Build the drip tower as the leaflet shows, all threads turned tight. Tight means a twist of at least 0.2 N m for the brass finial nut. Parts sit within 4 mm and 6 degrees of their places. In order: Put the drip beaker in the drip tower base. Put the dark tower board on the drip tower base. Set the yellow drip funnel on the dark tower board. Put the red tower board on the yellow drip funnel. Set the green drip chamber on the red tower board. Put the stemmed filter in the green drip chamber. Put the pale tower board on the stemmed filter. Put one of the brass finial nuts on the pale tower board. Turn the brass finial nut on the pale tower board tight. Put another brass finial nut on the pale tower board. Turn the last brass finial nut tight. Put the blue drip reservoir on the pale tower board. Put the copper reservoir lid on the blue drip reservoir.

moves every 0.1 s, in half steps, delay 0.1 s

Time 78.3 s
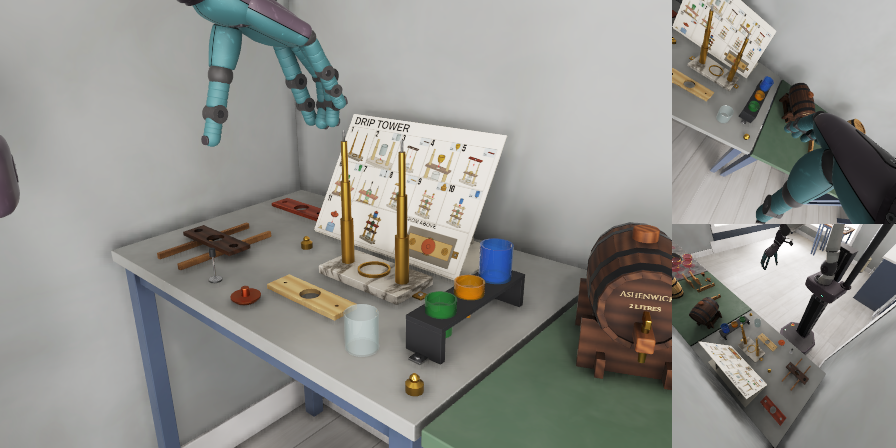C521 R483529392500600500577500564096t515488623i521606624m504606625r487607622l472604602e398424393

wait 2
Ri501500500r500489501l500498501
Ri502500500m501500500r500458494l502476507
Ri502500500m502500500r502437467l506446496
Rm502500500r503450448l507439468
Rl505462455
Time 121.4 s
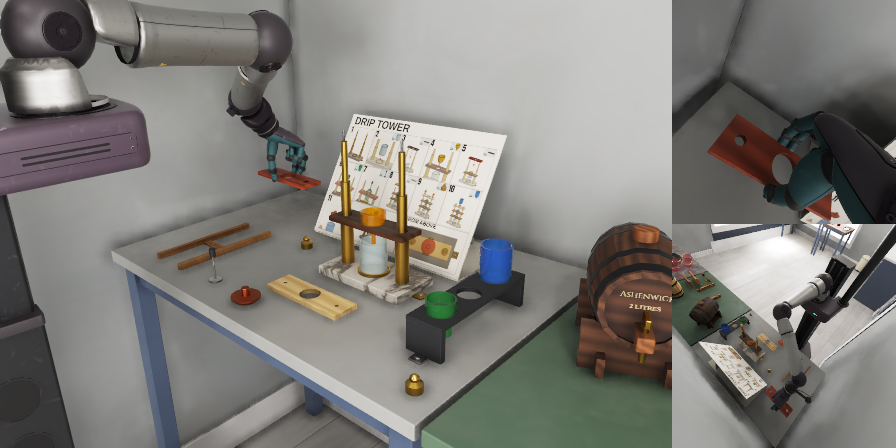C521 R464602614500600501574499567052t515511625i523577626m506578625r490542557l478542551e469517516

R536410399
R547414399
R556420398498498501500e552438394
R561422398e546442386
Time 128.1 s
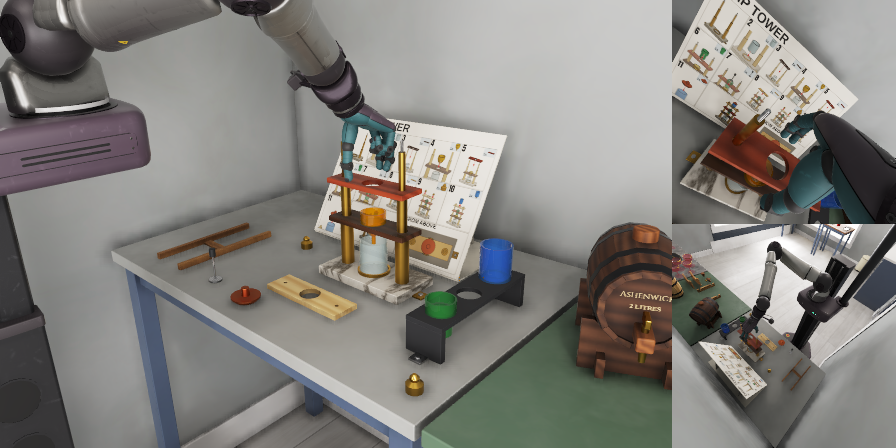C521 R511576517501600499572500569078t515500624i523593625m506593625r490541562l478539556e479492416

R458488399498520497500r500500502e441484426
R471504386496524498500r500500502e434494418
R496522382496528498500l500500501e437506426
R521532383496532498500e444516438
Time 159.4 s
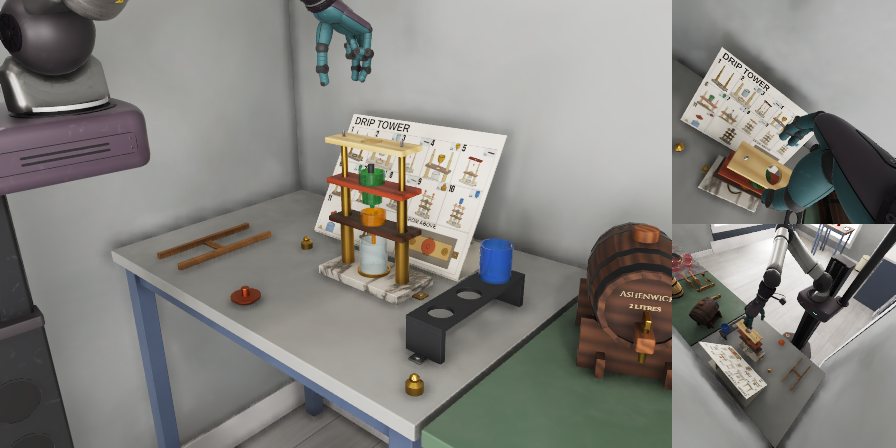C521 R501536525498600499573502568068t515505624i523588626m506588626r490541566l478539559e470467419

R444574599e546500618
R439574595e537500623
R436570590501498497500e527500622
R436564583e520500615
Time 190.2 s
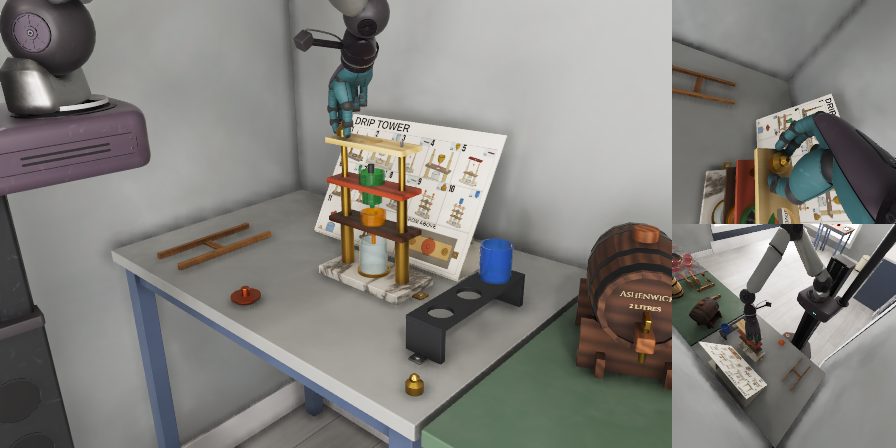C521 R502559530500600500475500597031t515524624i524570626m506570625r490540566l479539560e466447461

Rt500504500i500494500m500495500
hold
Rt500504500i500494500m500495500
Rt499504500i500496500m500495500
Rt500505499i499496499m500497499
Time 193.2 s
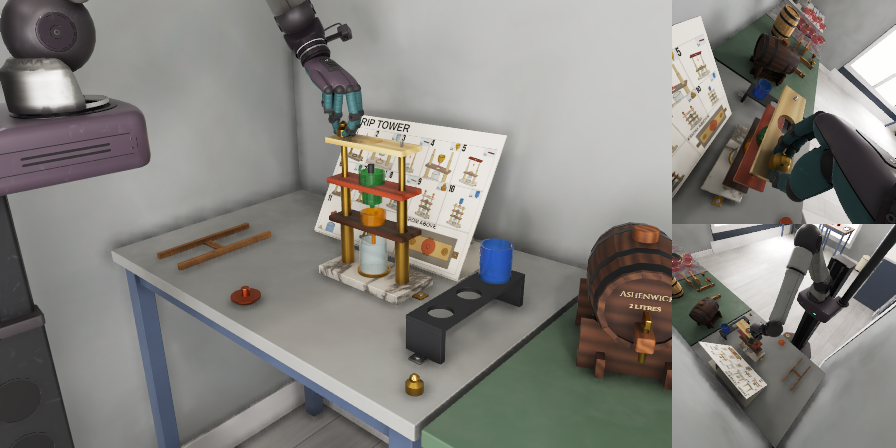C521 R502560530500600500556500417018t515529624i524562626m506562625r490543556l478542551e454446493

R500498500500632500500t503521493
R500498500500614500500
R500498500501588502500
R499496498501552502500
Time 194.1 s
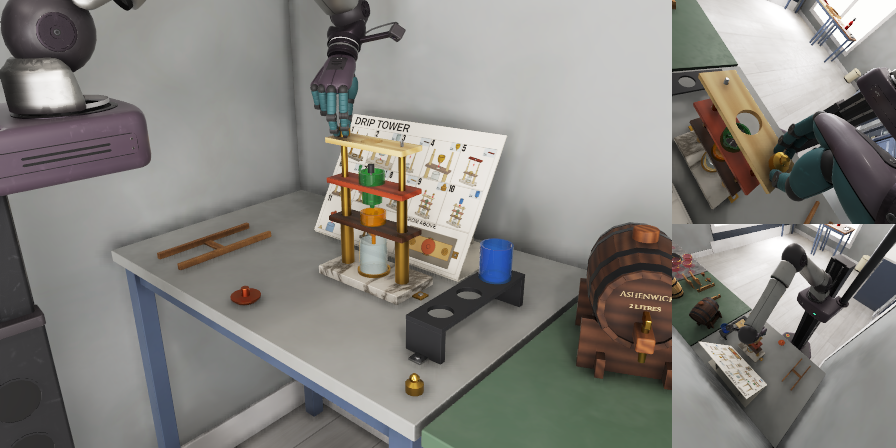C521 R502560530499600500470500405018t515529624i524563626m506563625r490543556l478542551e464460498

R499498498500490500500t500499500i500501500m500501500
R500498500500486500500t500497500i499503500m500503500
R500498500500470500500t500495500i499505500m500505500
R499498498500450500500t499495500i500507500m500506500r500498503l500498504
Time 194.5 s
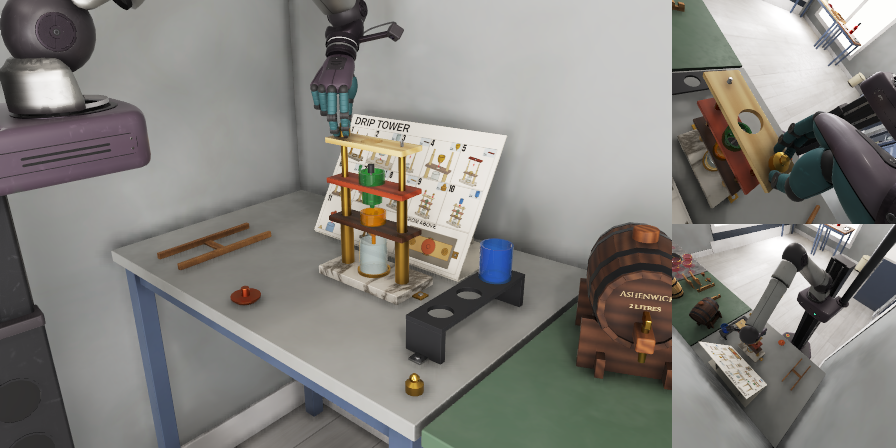C521 R502560531500600500475500403022t516527624i524565626m506565626r490543556l478542551e464459498

R498498497500418500500t499497500m500505500r500497504l500499503
R498498497500390500500i500501500m500502500r500498507l501498506
R499498498500372500500l501500503
R499498498500366500500m500499500r500499503l500500503
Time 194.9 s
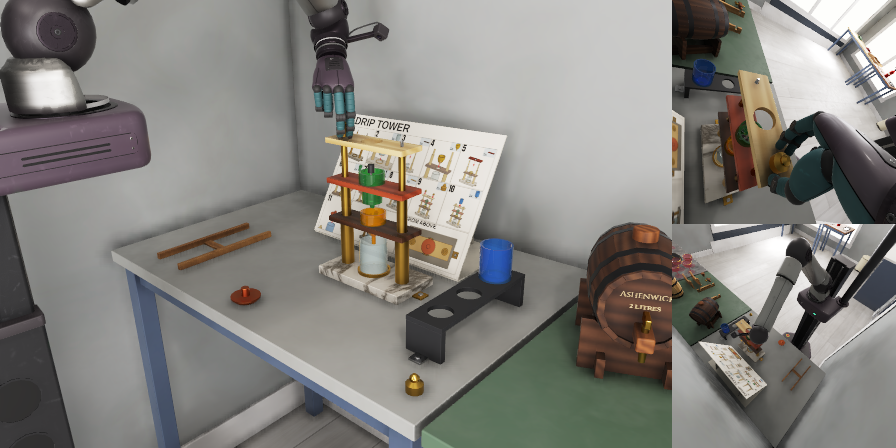C521 R502560531500600500516500401033t515523624i524571626m506571625r490540560l478540555e460454497

R499498498500366500500t500501500r500500502l500500502
R498498497502366499500r500500502
R498498497502366499500r500500502
R498498497502366499500l500500501
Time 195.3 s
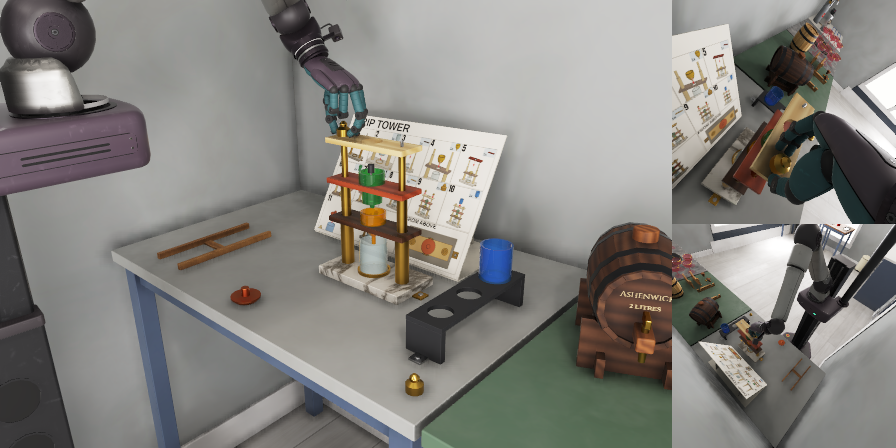C521 R502560531500600500582500443031t515524624i523570626m506570625r490540565l478540558e454443488

R499498498500368500500r500500501
R498498497500368500500
R498500497500366500500l501499501
R497500495501366502500
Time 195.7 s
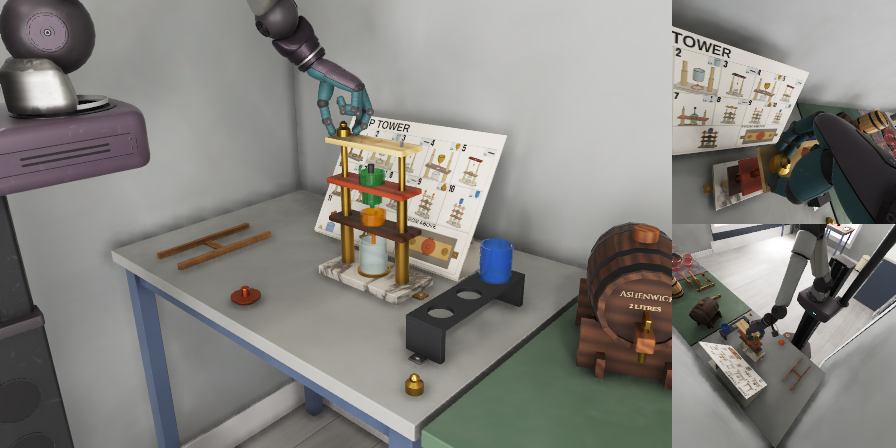C521 R502559531500600499598500520031t515524624i523570626m506570625r490540566l478540559e450436477

R498500494501366502500
R500498496501368502500
R503498493503368501500e562542437
R504498495503370501500i500500499
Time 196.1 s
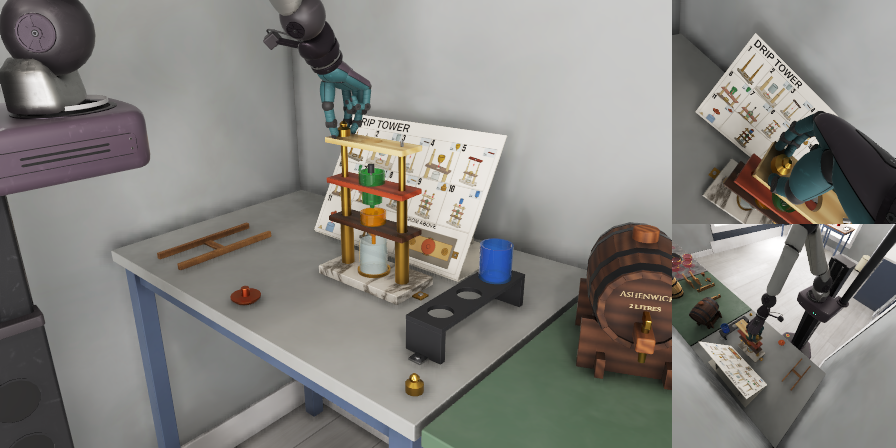C521 R501560531500600499553501585031t515524624i523570626m506570625r490540566l479539560e455438464

R504498495503388501500
R504498495501414502500
R502498496501450502500
hold
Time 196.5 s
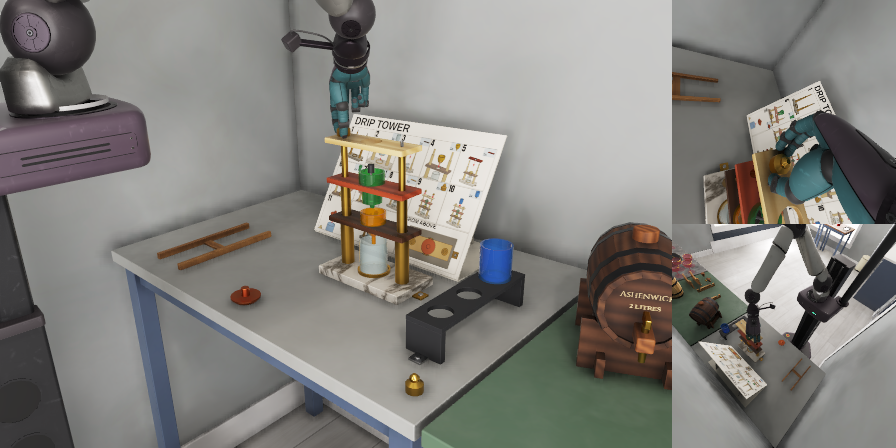C521 R501559531500600500487500599031t515524624i523570625m506570625r490540566l479539560e464445460

hold
R500498500500500500500
R500500500
Rt500505500i500496501m500495500
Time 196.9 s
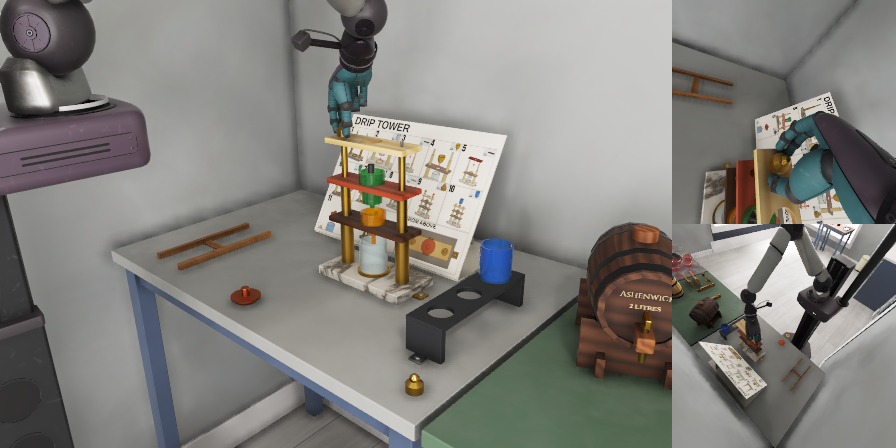C521 R502559530500600500477500597031t515524624i523570625m506570625r490540566l479539560e466447460

R500500500i500491501
Rt500505500i500496500m500495500
R500498500500502500500t500501500m500499500
R500500500500504500500t501514496i499494497m500494497r500500498l500501499
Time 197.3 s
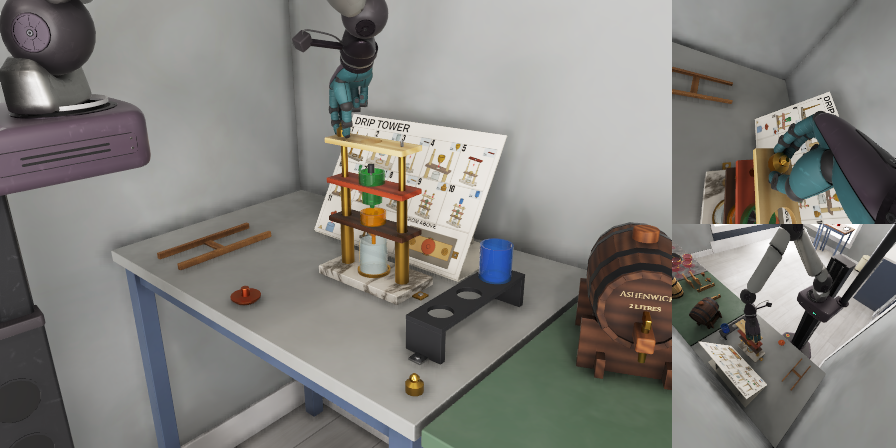C521 R502560530500600500477500597022t515527625i524565626m506565626r490540566l479539560e466447460

R500500500500510500500t503527490i498486496m500488495r500500497l500500497
R497498499500518500500t504536483i498482493m499484492
R498498501502534499500t504535484m499486493r500500497l501500497
R498498501502554499500t504535484i497482493m499485493r500500497
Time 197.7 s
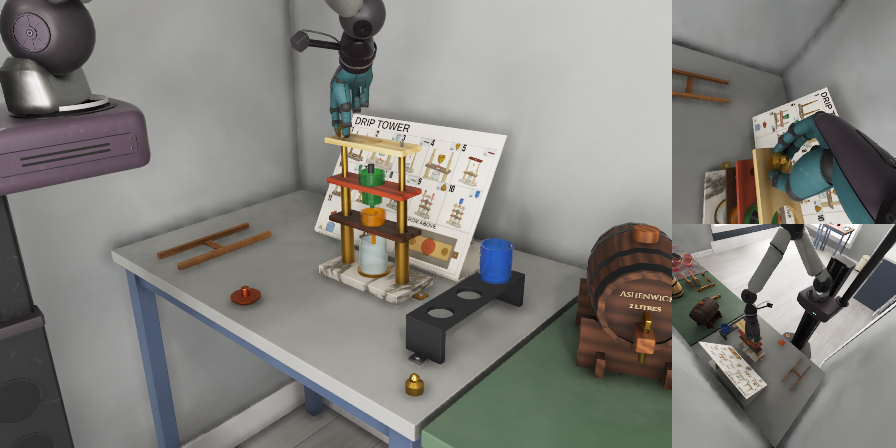C521 R502560530500600500484500599017t515530624i524563625m505562624r490540563l479539557e466446460

R499496503502586499500t504534485r500500497l501501498
R499498503500612500500t504532486i497484494m500487494r500500497l500500498
R499498503499628498500t504530487i498485495m501489495l500500498
R498498501499634498500t503528489i498487496m501491496r500501497l500500498
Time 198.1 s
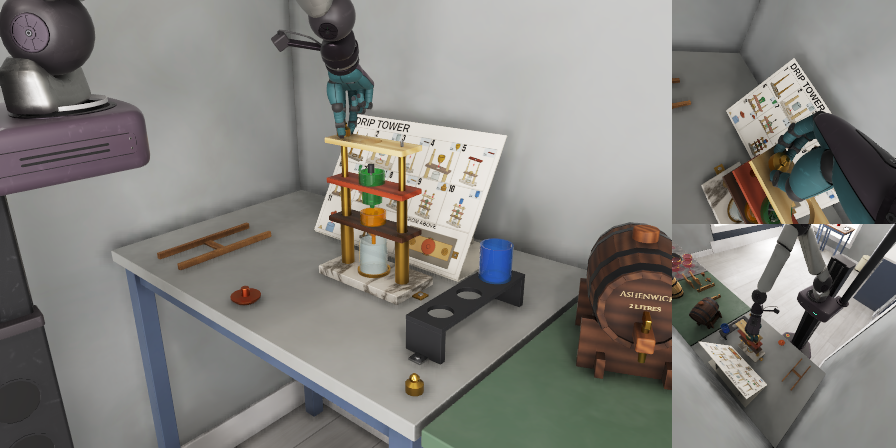C521 R502560530499600500534500594017t515529624i524562625m505561624r490540560l479540554e460441460

R500496500499636498500t504526491i498489497m501492497l500501498e439468591
R501496502501638497500t504525491i498491497m500492497
R501496502499638498500t505523492i498492497m500493497r499501499l500501499
R500498500499638498500t506522493i498493498m500494498l500501499
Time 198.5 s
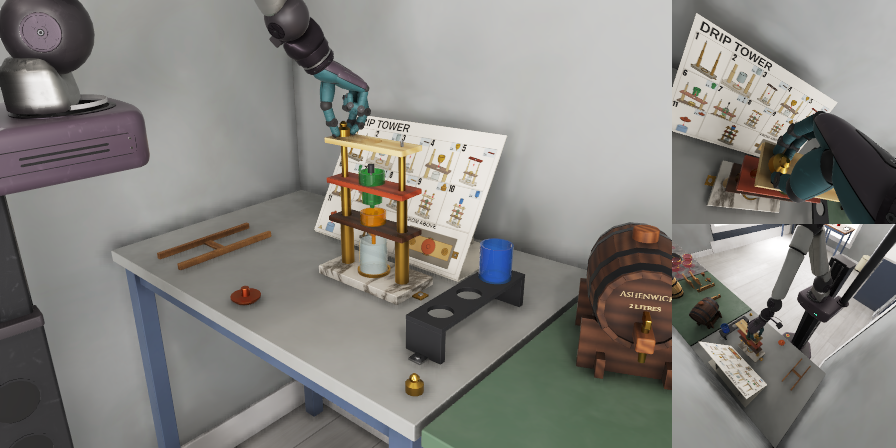C521 R502560531500600501591500541018t512528624i524561625m506562624r490541557l479540552e451436472

R500498500500638500500t507521494i498494498r500501499
R499498498500636500500r500501499l500501499
R500498500498636501500
R498498501498636501500t507522493r500501499
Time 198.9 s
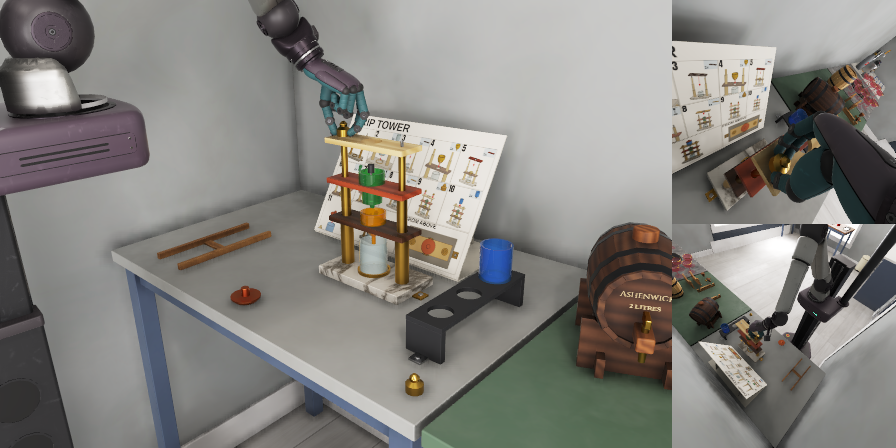C521 R502560530500600501593500462019t513528624i523562625m506562625r490542556l478542551e450439485

R498498501498638501500t507523493i499492497m499493497
R500498500500638500500t507524492i499491497m499491496
R500498500500636500500t507524491i498489496
R500498500500632500500i498488496m500489496
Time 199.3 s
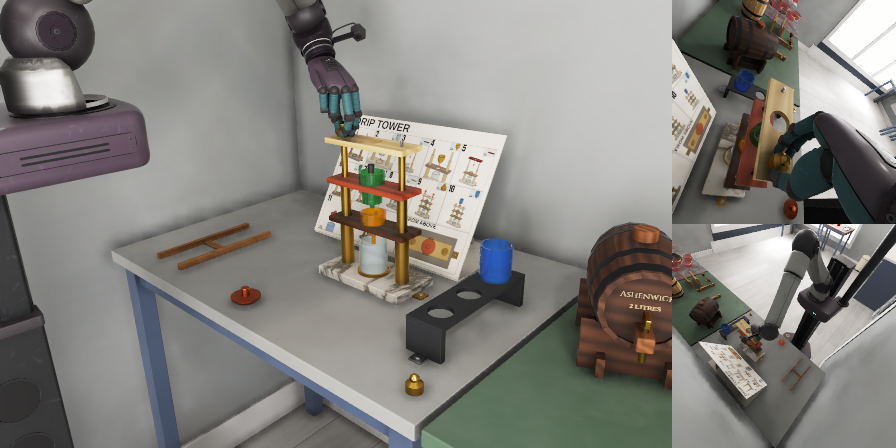C521 R502560531500600500536500407018t514530624i524563625m506563625r490542556l478542551e456449496

R500496500500614500500i498487496
R502496499500590500500t505524491i498486495m500489495
R502496499500554500500t504524491i498485495m500488495
hold
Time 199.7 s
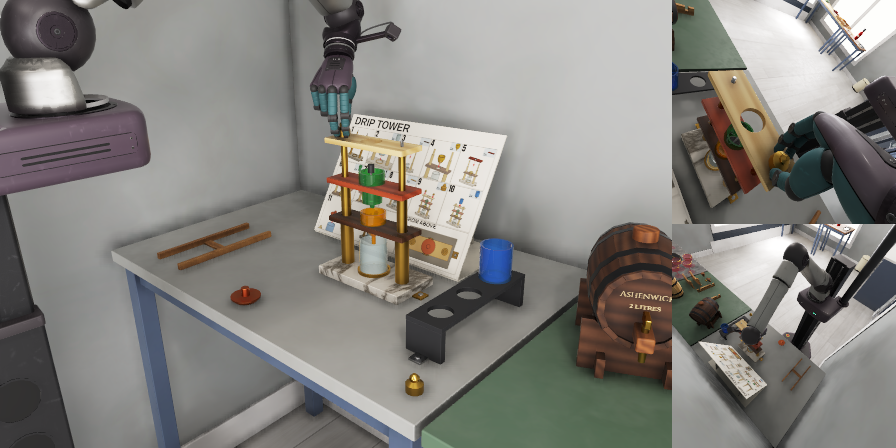C521 R502560531500600500473500404018t516531624i524564625m506563625r490543556l478542551e463458499

Rm500489495
Rt504523492i497486495
hold
Rt503517495i498489497m500492497
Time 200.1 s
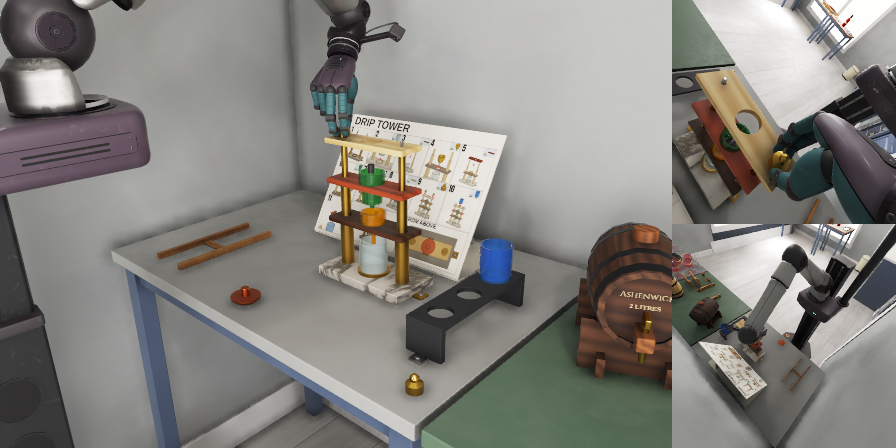C521 R502560531500600499468499405018t516531624i524564625m506563625r490543556l478542551e464460499

R502498499502498499500t501506498i500496499m500497499
R502498499502494499500t500499500i501501500m500501500
R502498499500492500500t500497500i500503500m500503500
R501498497500488500500t500495500i500505500m500505500
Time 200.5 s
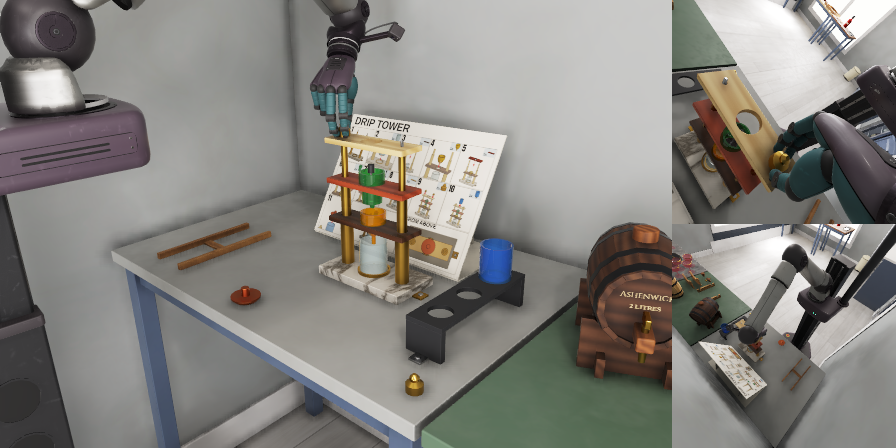C521 R502560531500600500469500405021t516529624i525565626m506565625r490543556l478542551e464460499

R501498497500470500500t500495500i499505500m500505500r500500503l500498504
R500498496500448500500i499503500m500504500r500499503l500499503
R498498497501416502500m500502500r500498507l501498506
R498498497500390500500t499500500r500499504l500500503
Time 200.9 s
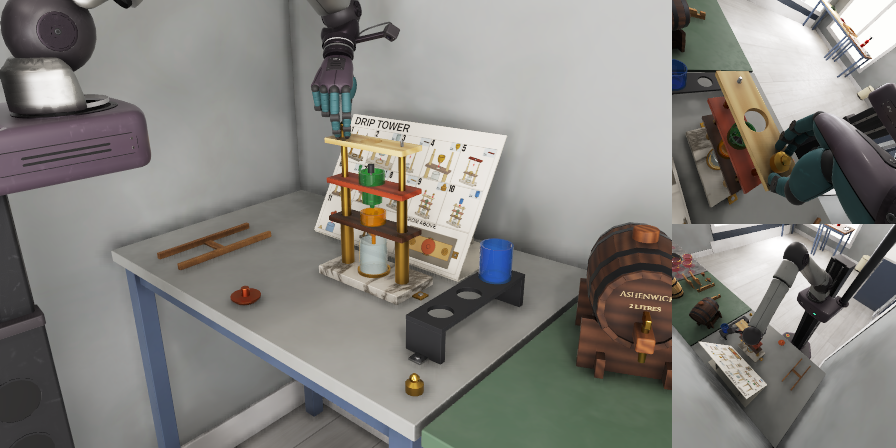C521 R502560531500600500489500401031t516524624i524570626m506570625r490542559l478541554e463458499

R499498498500372500500m500499500l500500503
R499498498500366500500r500500502l500500502
R499498498500366500500
R499498498500366500500r500500502
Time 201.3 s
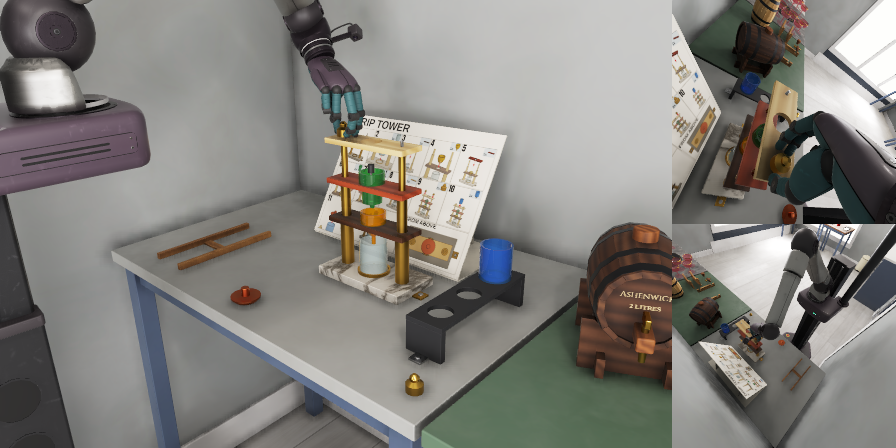C521 R502560531500600500560500420031t515524624i524570626m506570625r490541563l478540558e457449494

R498498497500366500500r500500502l501500501
R498498497502366499500
R498498497502366499500
R499498498502366499500l500499501
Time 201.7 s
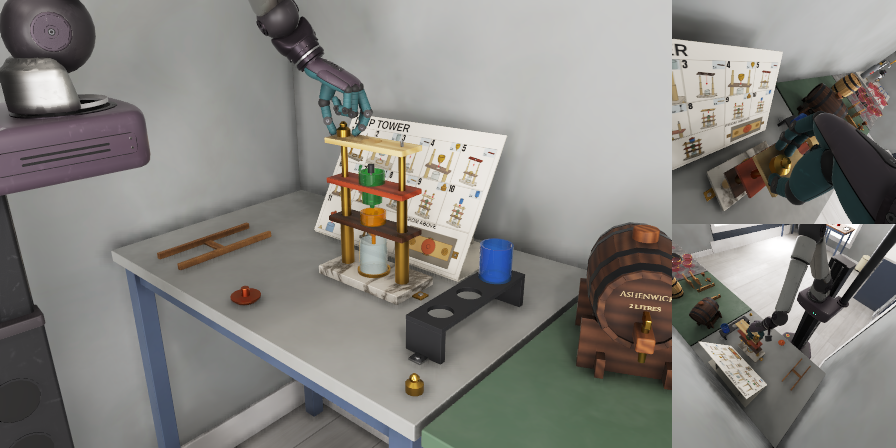C521 R502560531500600500599500488031t515524624i524570626m506570625r490541565l479540559e451439484

R498498497501364502500e509486424
R497500495501364502500
R498500494501366502500
R500498493500366500500e555532418
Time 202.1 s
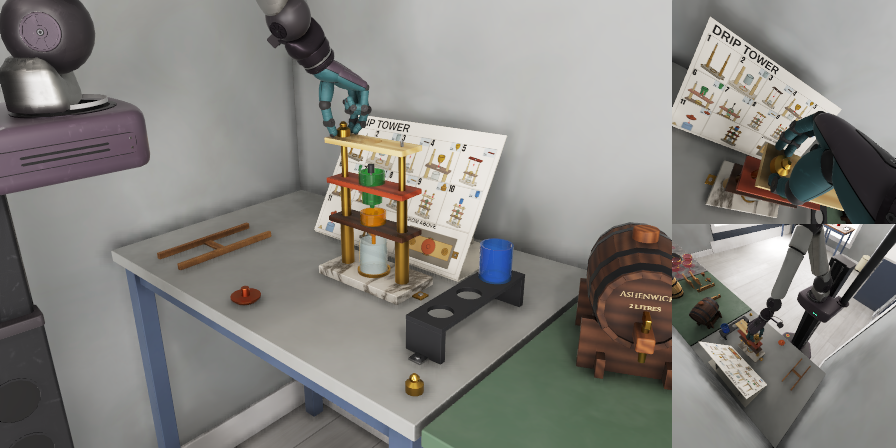C521 R501560531500600500577500564031t515524624i524570626m506570625r490541565l479539560e452436471

R504498495500366500500i500499500
R502498496503370501500
R504498495501388502500
R504498495501414502500
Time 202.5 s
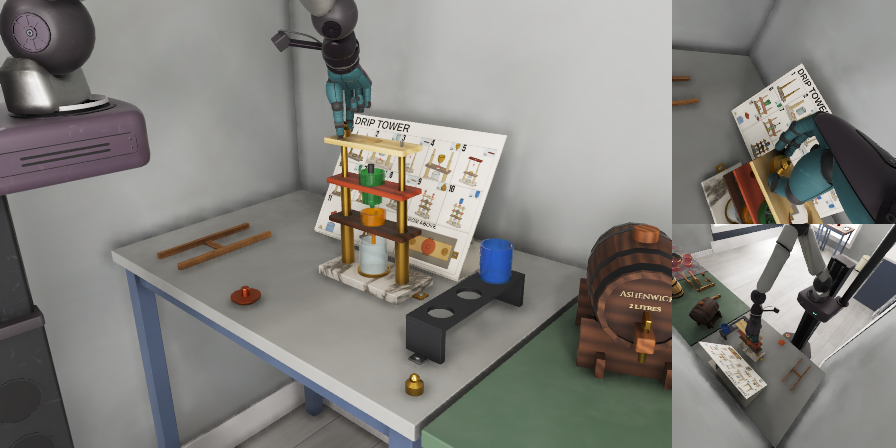C521 R501560531500600499508501600030t515524624i524569626m506570625r490541565l479539560e461442460

R504498495501448502500
hold
hold
R500498500
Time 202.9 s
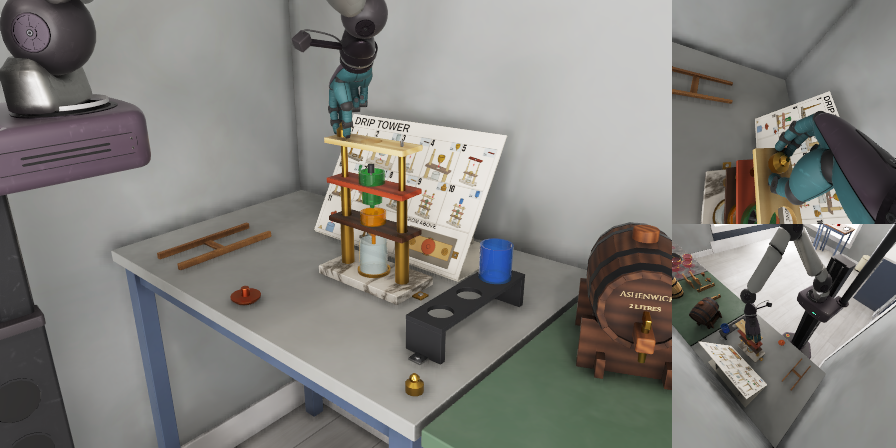C521 R502560530500600500477500597030t515524624i524569626m506570625r490541565l479539560e466447459

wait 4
R498498501
hold
hold
hold
R496500498t500504500i500494500m500495500
hold
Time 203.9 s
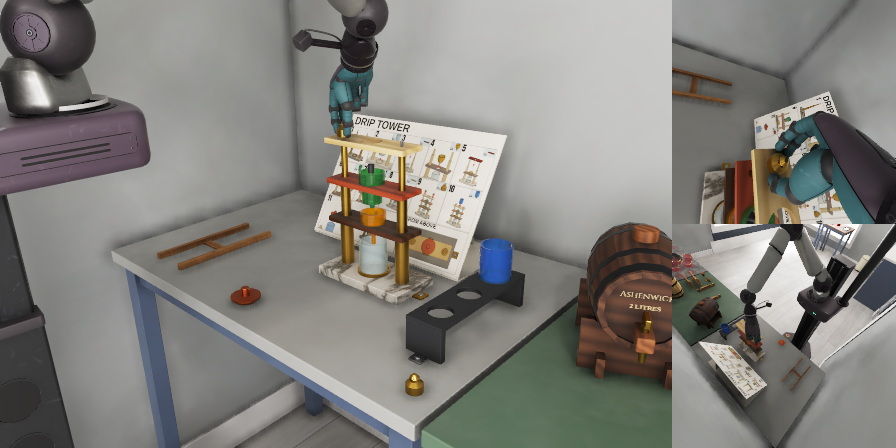C521 R502559531500600500478500598030t515524624i524569626m506570625r490541565l479539560e466447460

R495500496500502500500i500494500m500495500
R498498497500506500500t501500500i500499500m500499500
R499498498500510500500t501510498i499495498m500496498l500500499
R499498498500518500500t503522493i498489496m500491496r500500497l501500497
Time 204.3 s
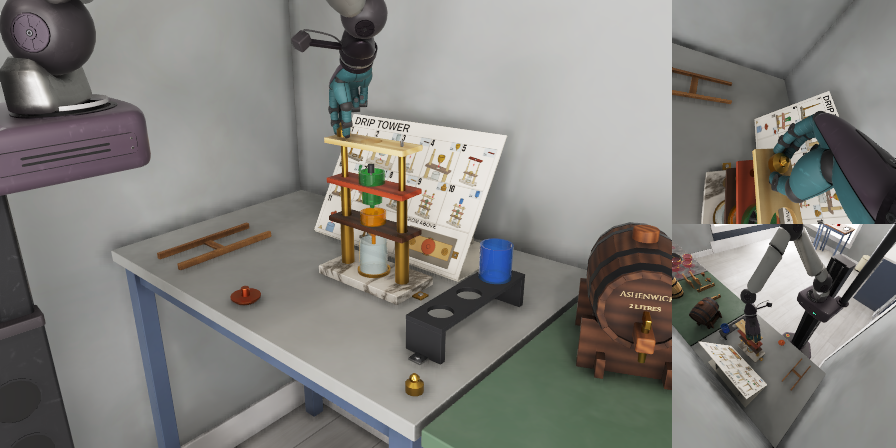C521 R502560530500600500479500598023t514526624i524564626m506564625r490541565l479539560e466447459

R499500498500534500500t503525491i498487495m500489495
R499498498502554499500t503525491r500500497l501501497
R498498501501584497500t503525491i498486496m499488496r500500497l501500497
R498498501499610498500l500500498
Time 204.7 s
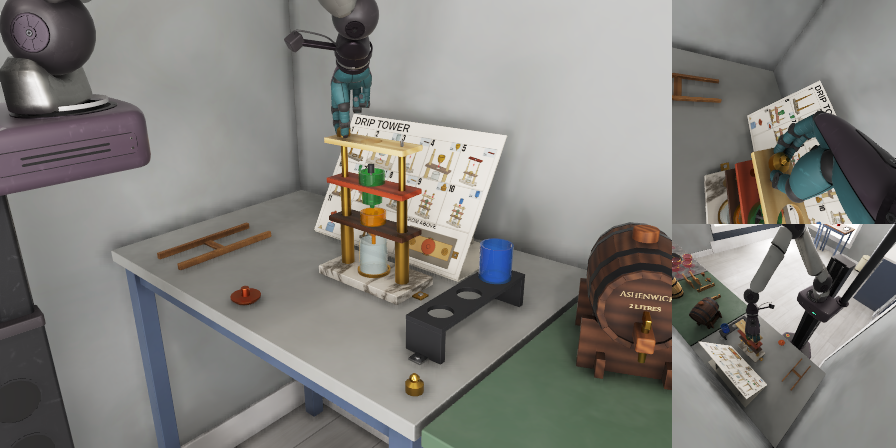C521 R502560530499600500497500600018t515529624i524562625m507563624r490541563l479539557e464445459

R498498501499628498500t503527490i497486495m499488495r500500497l500500498
R497498499500634500500t504528489r499500497l500500498e442460570
R500498500502636499500l500501498
R500498500499636498500t504527490i498488495m500490495r500501498l500501498e450482600
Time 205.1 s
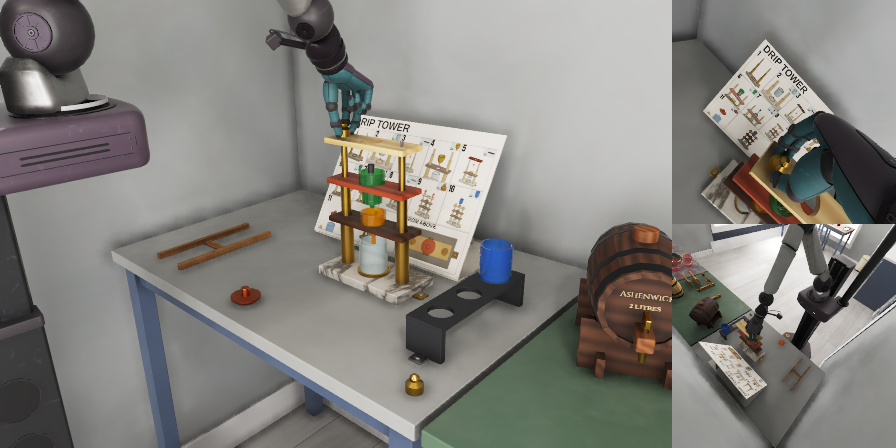C521 R502560531500600500562500579018t514529624i523561625m506562624r490540559l479539554e456438464

R500498500499638498500t504525491i499489496m500491496r500501498
R499498498497636499500l500501499
R499498498500636500500t505524492i499490497r500501499l500501499
R499498498500636500500i498491497m499492496
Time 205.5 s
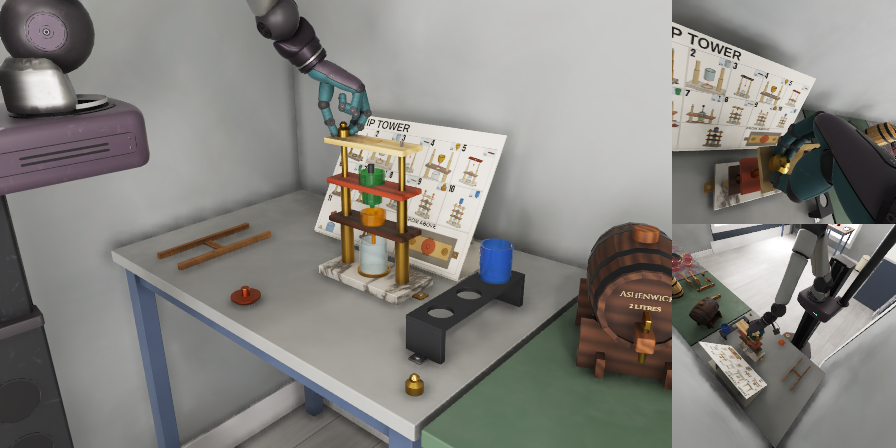C521 R502560531500600501600500509018t513528624i524561625m506562624r490541557l478540552e449436479

R497498499500636500500t505523493m499492497r500502499l500501499
R497498499498636501500t505522493i498491497
R497498499498636501500
R497498499498636501500t504521493
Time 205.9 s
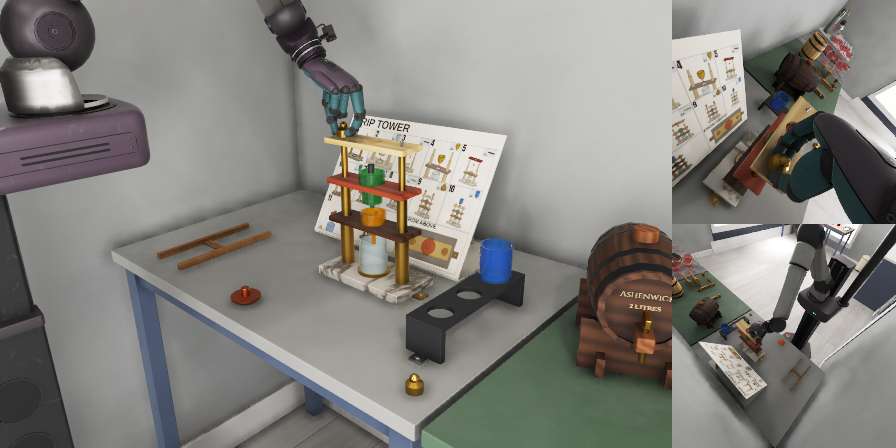C521 R502560530500600501576500435018t514529624i524562625m505562625r490543556l478542551e453444491

R498498501500636500500
R500498500500632500500
R500498500500612500500t503521493i498488496
R500498500501586502500e543546494
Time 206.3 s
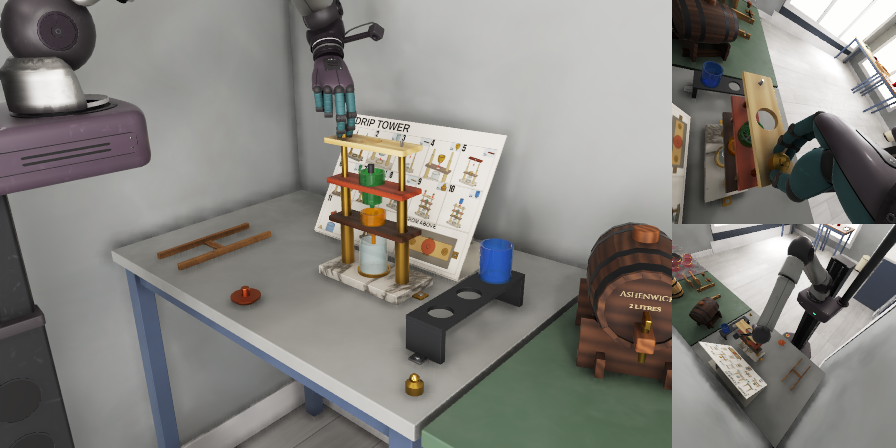C521 R502560530501600500504500400018t515529624i524563625m505563625r490543556l478542551e461455498

R499498498501552502500
hold
hold
hold
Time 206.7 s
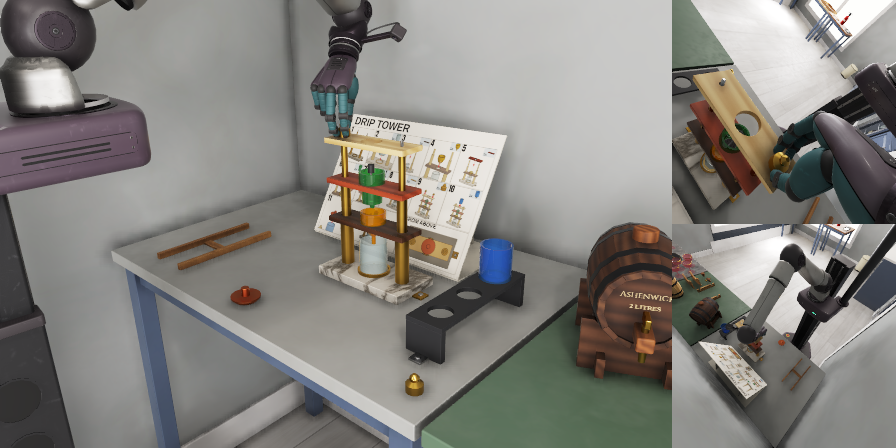C521 R502560530500600500465499406018t515529624i524562625m505563625r490543556l478542551e466461497

hold
R499498498502496499500t501511497i499494498m500495498
R499498498502494499500t499500500i500499500m500499500
R499498498502490499500t500498500i500502500m500502500
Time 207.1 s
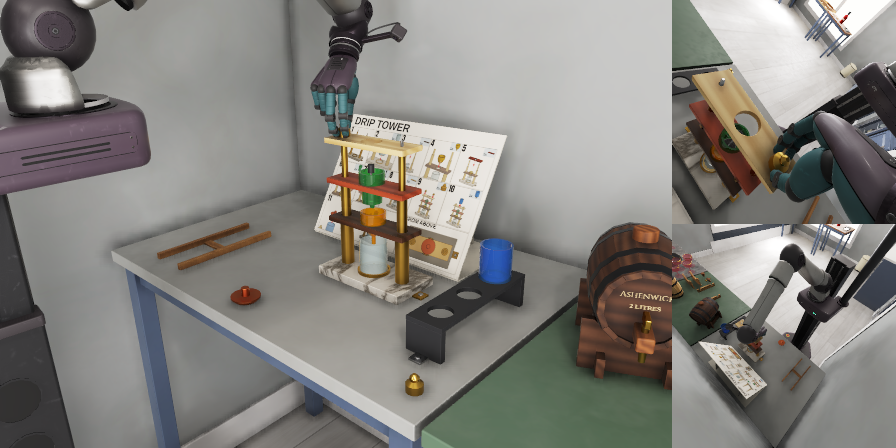C521 R502560530500600500466500406019t515529624i524563625m505563625r490543556l478542551e466461497

R499498498500486500500t500496500i500504500m500504500
R500498500500470500500t500495500i500507500m500506500r500499502l500499501
R499498498500450500500t500496500i499506500r500496504l501497503
R499498498500418500500t500499500i499503500m501503500r500499505l500499504
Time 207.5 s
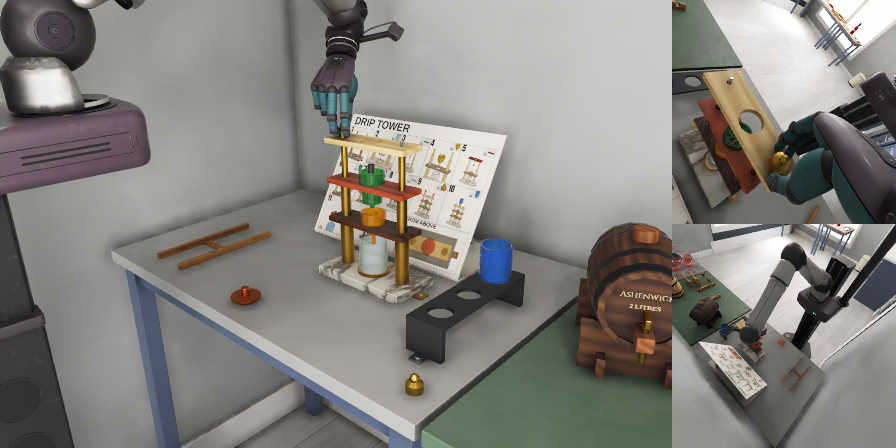C521 R502560531500600500477500403029t514524624i524569626m505568625r490542557l478541551e465459497

R498498497500390500500r500499503l501499503
R498498497499372498500r500501505l501499506
R498498497499366498500i500499500
R499498498500364500500
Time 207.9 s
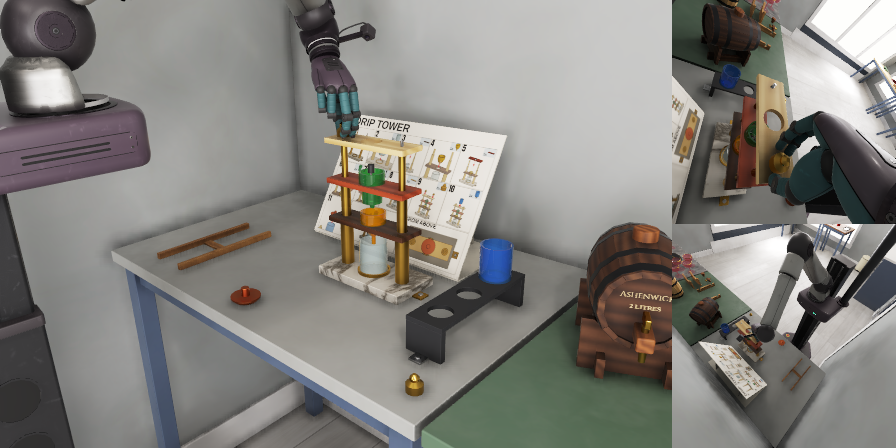C521 R502560531500600500540500409031t515524624i524570626m506570625r490541563l479539557e460452495

R499498498500364500500r500500502
R499498498500366500500
R498498497502366499500r500499501
R498498497502366499500
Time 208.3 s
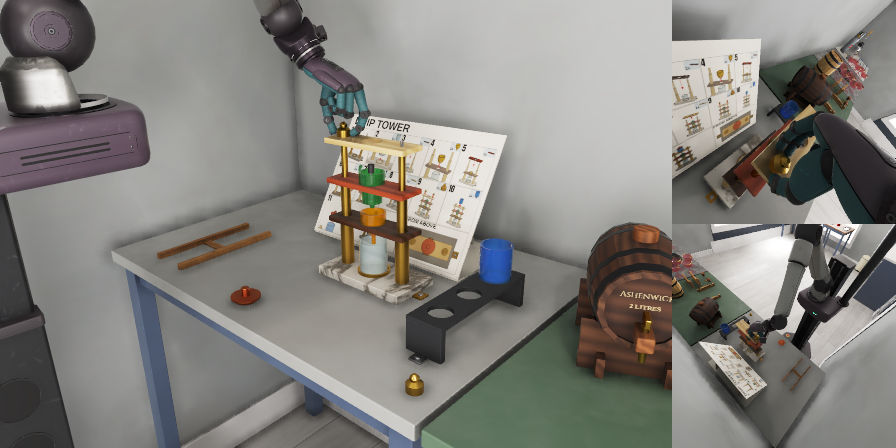C521 R502560531500600500594500466031t515524624i524570626m506570625r490541565l479539559e454442485

R498498497500366500500
R498500497500366500500
R498500497501366502500
R498500494501366502500
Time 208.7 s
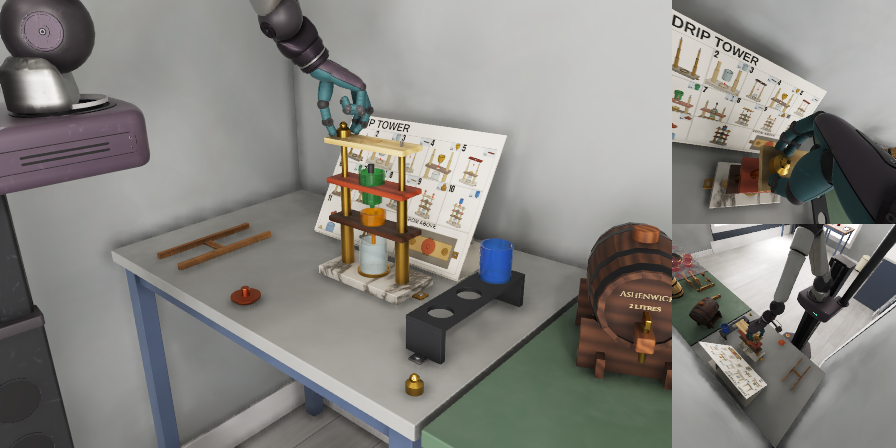C521 R502559531501600499589500545031t515524624i524570626m506570625r490540566l479539559e451436474

R498498494501364502500e546528426
R501498494501366502500
R502498496503370501500
R504498495503388501500
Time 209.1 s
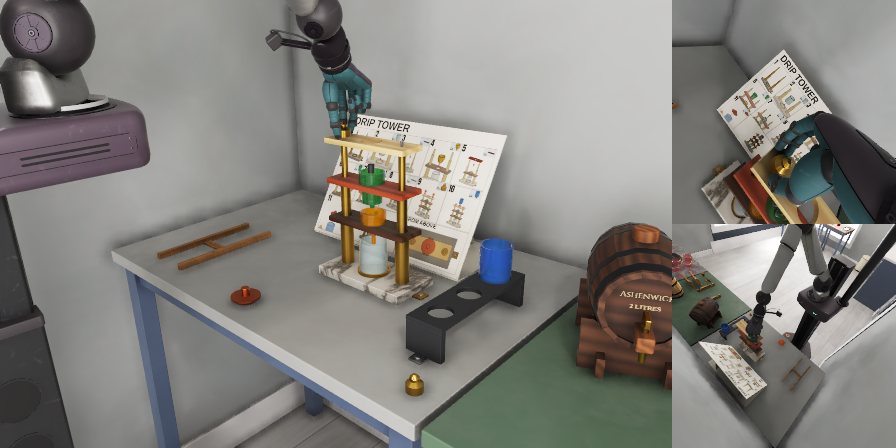C521 R501560531500600499529501596031t515524624i524570626m506570625r490540566l479539559e457439462

R504498495501414502500
R504498495501448502500
hold
hold
